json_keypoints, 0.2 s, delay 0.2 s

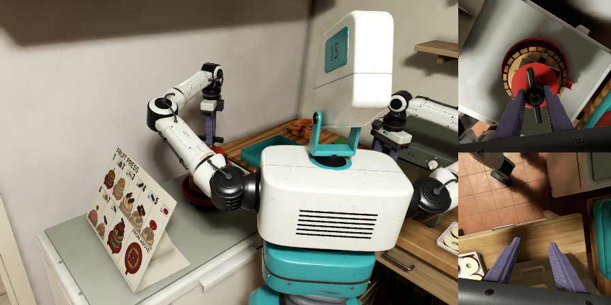R 400 -280 241, 0 0 -100, 92 40 0, 52. L 529 329 268, -1 0 -100, 99 -15 -1, 33. Base. Camera -677 222 861, 88 3 -47, 5 -100 4
{"right": {"points": [399.1, -279.5, 360.7, 366.7, -294.3, 240.6, 432.6, -265.5, 240.8]}, "left": {"points": [529.6, 329.6, 388.1, 555.4, 325.5, 268.0, 502.5, 333.4, 268.3]}, "base": [0.0, 0.0, 0.000]}

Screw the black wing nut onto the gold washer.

{"right": {"points": [398.7, -279.7, 360.7, 366.5, -294.4, 240.6, 432.5, -265.6, 240.9]}, "left": {"points": [528.9, 328.6, 381.4, 550.8, 325.9, 261.4, 506.7, 332.5, 261.4]}}
